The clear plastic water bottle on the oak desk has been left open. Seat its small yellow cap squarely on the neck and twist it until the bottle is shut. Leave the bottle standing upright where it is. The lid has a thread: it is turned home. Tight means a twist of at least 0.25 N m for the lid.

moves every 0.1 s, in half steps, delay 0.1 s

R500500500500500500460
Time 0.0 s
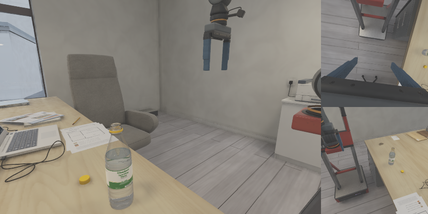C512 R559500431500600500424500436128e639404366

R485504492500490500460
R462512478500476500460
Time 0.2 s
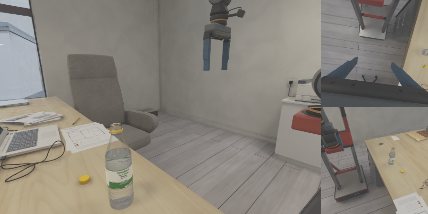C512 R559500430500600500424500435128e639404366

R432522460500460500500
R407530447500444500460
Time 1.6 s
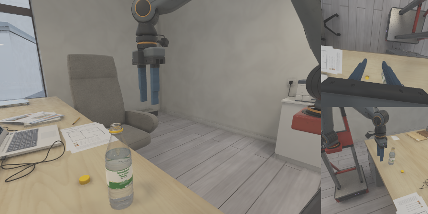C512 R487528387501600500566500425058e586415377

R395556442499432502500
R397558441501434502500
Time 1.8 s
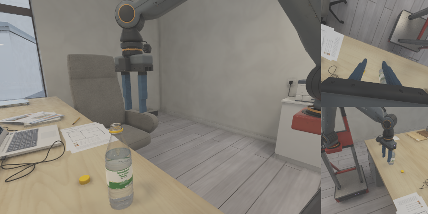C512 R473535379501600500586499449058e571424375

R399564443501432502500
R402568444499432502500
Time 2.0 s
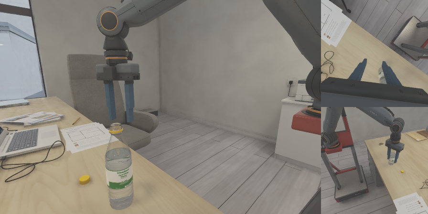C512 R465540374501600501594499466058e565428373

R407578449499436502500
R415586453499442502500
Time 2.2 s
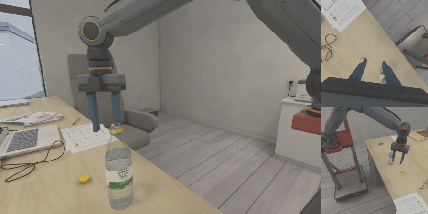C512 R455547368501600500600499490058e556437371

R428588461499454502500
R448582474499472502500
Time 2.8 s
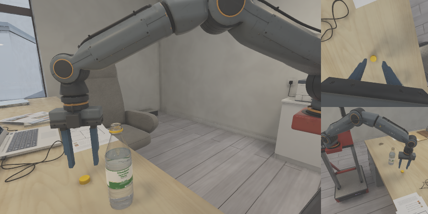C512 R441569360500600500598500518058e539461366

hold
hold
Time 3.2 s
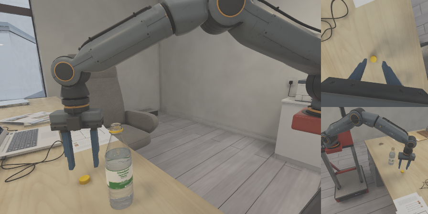C512 R441570360500600500598500518058e540460366

hold
hold
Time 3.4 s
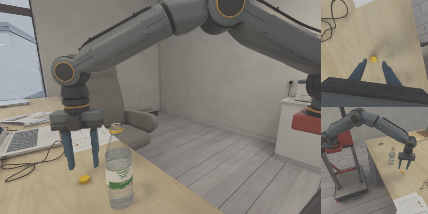C512 R441570360500600500598500518058e540461366

R498510499
R496520499
R496534499
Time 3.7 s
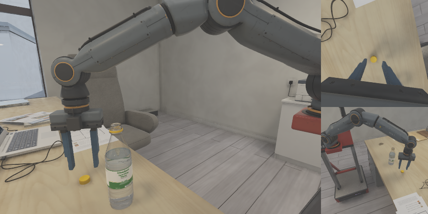C512 R441571360500600500598500518058e539461366

R496538499
R498540499
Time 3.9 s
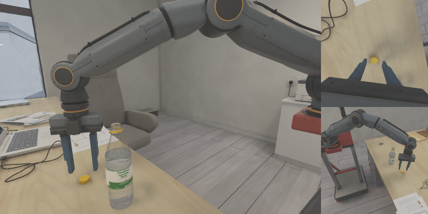C512 R440574360500600500598500518058e538463366

R498530501498498501500
R500522500
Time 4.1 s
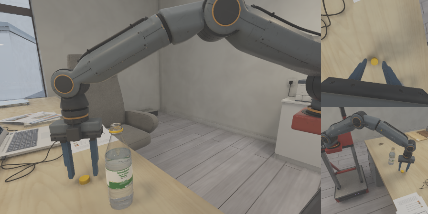C512 R440579360500600500598500519058e537467366

R500514500
R500506500
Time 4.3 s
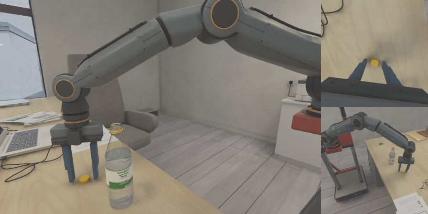C512 R440581360500600500598500519058e536467366

hold
R500500500500500500460
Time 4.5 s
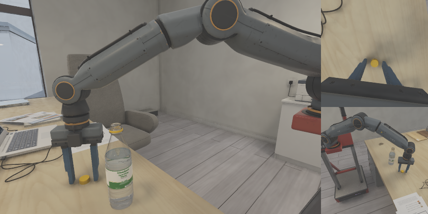C512 R440582360500600500598500519058e536467366

R502500499500500500460
R502500499500500500460
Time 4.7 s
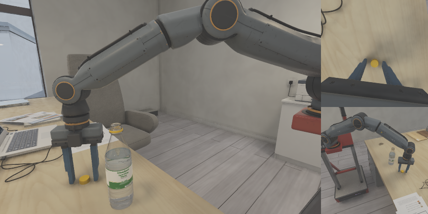C512 R440582360500600500598500519058e536468366

R500498500500500500460
R498498501500500500465
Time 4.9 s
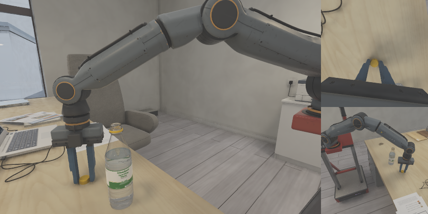C512 R440582360500600500598500519031e536467366

hold
hold
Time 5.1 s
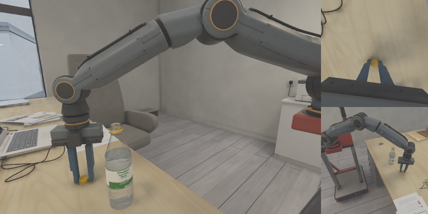C512 R440582360500600500598500519031e536467366

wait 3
R502472499500498500500
R500438500500494500500
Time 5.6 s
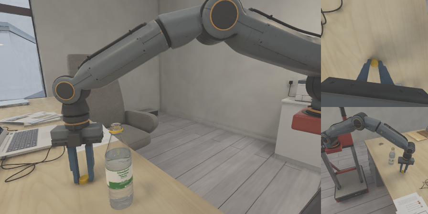C512 R440581360500600500598500519031e536467366

R500400500500482500500
R502382499502468499500
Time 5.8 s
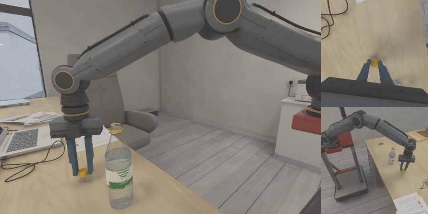C512 R440570360500600500597500525031e539462366

R506368498502460499500
R509368495499456498500
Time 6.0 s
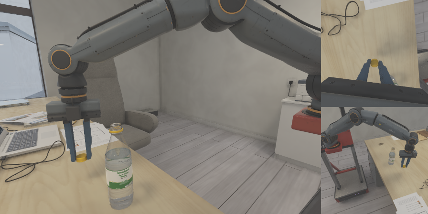C512 R440559360499600500593501536031e540459366

R518370490499456498500
R530376482499456498500
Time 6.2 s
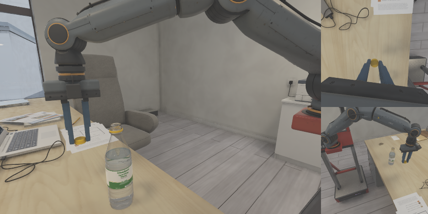C512 R441545359500600500586500551031e544453366

R550388470502456499500
R571410458502458499500
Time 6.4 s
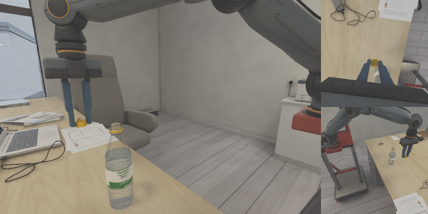C512 R445532357500600500577500564031e548447366

R592440445499458498500
R603472441499458498500
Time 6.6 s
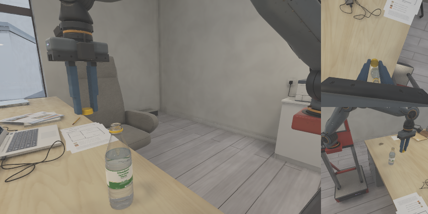C512 R453523352499600501566500575031e555438364

R596500446499462498500
R578510455499470498500
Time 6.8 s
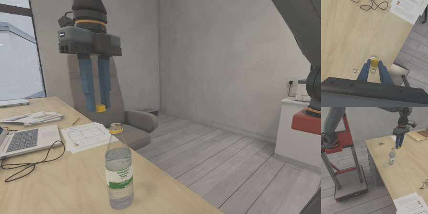C512 R464522346499600500553500585031e565429362

R551514470499480498500
R532510482499488498500
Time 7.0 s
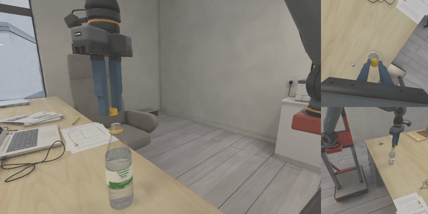C512 R472523342500600500545500590031e571424361

R514506492500494500500
R505504496500498500500
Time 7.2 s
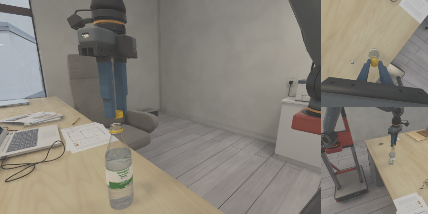C512 R475524340500600500541500591031e574422360

hold
hold
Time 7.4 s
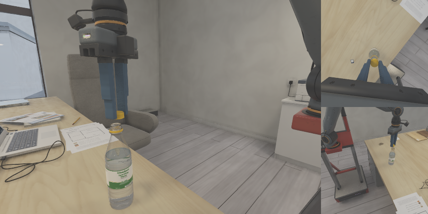C512 R475524340500600500541500591031e574422360

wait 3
R498508499
R495518497
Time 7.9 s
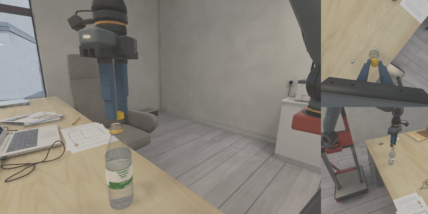C512 R475524340500600500541500591031e574422360

R495516497
R498506499
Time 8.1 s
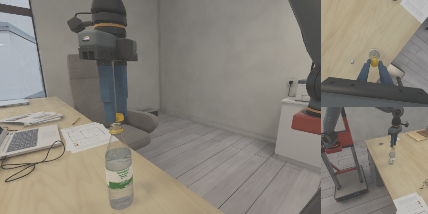C512 R474526340500600500541500591031e573423360

hold
hold
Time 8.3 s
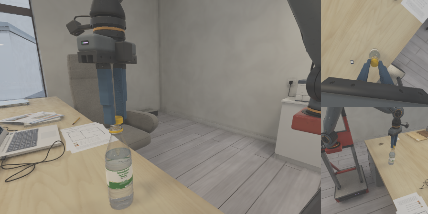C512 R474527340500600500541500591031e573423359

R501500502
hold
R500500500
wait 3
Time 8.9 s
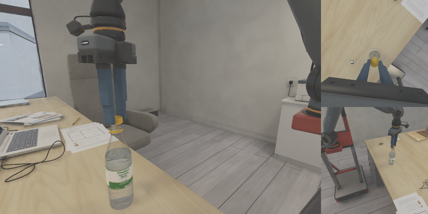C512 R474527340500600500541500591031e573423359

hold
R499502502
R499506502
R500508500
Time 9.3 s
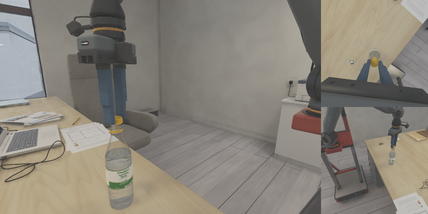C512 R474528340500600500541500591031e572423360

R500510500
R500510500
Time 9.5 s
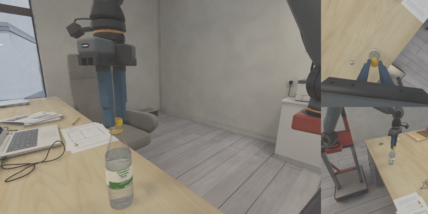C512 R474529340500600500541500591031e572424359

R500510500
R500508500
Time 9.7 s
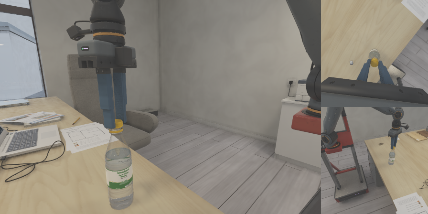C512 R474530340500600500541500591031e572424359

R500506500
hold
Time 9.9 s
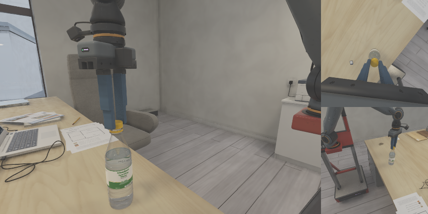C512 R474530340500600500541500591031e571424359

hold
R500510500500524500500
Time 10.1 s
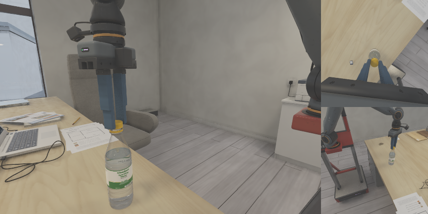C512 R474530340500600500541500591031e571424359

R500512500500552500500
R500514500500580500500
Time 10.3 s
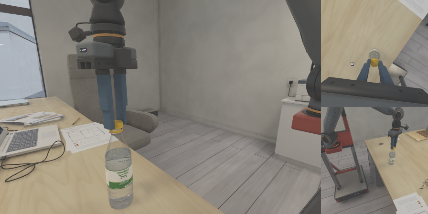C512 R474530340501600500552500586031e571424359

R500514500501600502500
R502514499501612502500
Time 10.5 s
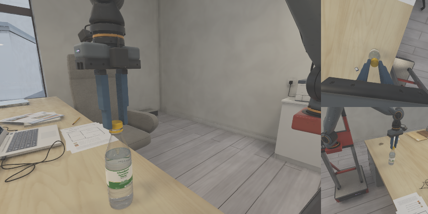C512 R473530340500600500582500557031e571424359

R502514499500614500500
R500514500500614500500
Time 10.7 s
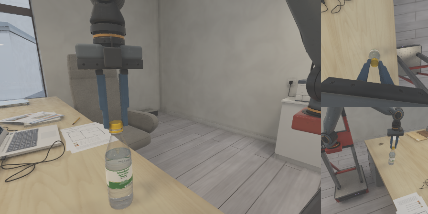C512 R474530340500600500598500519031e571424359

R500514500500614500500
R502514499500612500500
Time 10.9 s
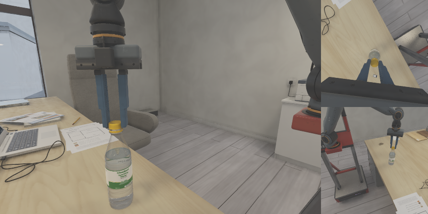C512 R473530340500600500598500478031e571424359

R502514499500612500500
R502514499500614500500
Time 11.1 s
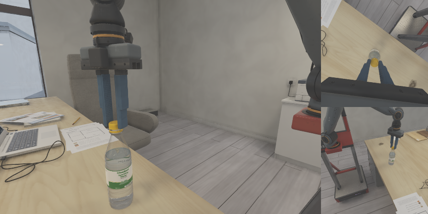C512 R473530340500600500586500450031e571424359

R500514500500614500500
R500514500500614500500
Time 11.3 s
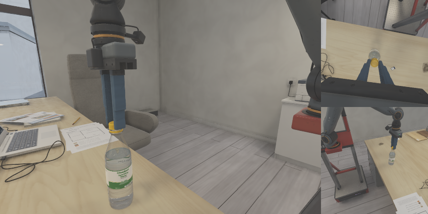C512 R473530340500600500550500413031e571424359

R502514499500614500500
R502514501500614500500
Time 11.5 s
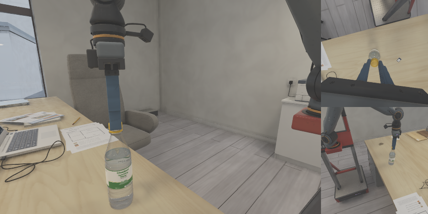C512 R473530340500600500521500402031e571424359

R502514501499614498500
R502518499499612498500
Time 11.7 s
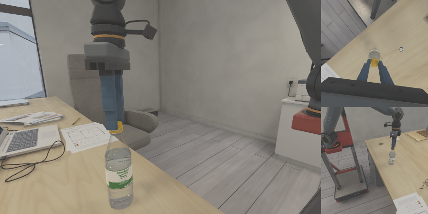C512 R473531340499600500480500402031e572424359

R502522499499612498500
R504526499499614498500
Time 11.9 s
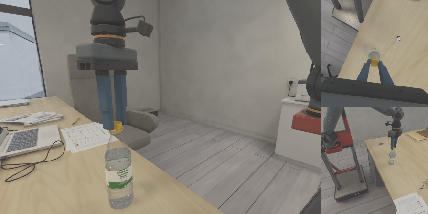C512 R473531340499600500442500418031e571424359

R504530499499610498500
R504534499499586498500
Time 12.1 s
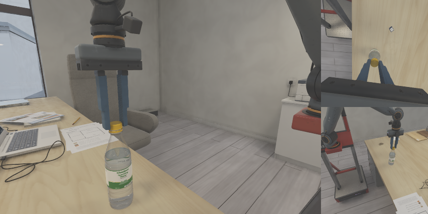C512 R473531340499600500414500449031e571424359

R504538499499558498500
R504538499499530498500
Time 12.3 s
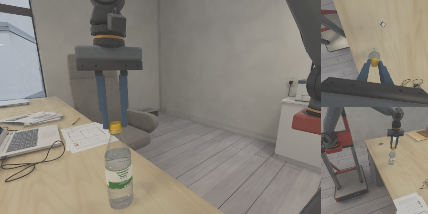C512 R473531340499600501402499478031e571424359

hold
hold
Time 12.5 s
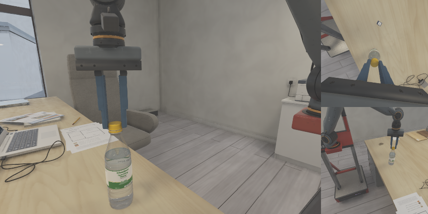C512 R473531340499600501402500482031e571424359

hold
R504538499499502498500
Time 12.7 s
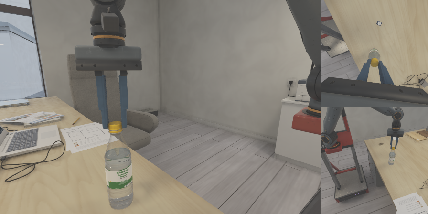C512 R473531340499600501402499482031e571424359

R504540501499506498500
R505542503499512498500
